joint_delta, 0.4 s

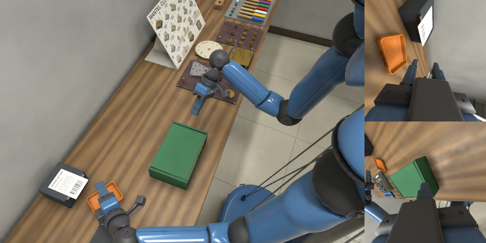R joints 6 3 116 32 -108 24, 471 -143 945, 18 50 -85, -24 -81 -53, 0. L joints 25 11 85 63 -64 13, 636 280 941, 77 -52 -36, 25 -27 93, 40. Torso joints 710. Base. Camera 270 501 1806, 22 -54 -81, -92 -38 1

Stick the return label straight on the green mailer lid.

L490501484443592665500 B500500500
